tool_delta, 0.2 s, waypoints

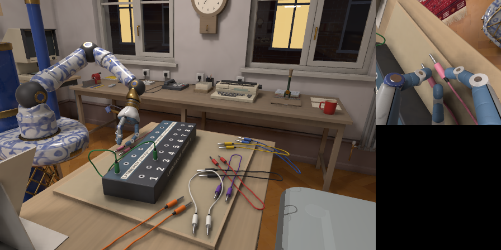R -263 434 924, -16 74 -65, 19 67 72, 25, tips 0 -21 146, 18 10 147, -18 10 146. Base. Camera 478, 0 36 93, 100 -1 0

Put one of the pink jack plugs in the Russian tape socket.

R501493512t500500500i500500500m500500500
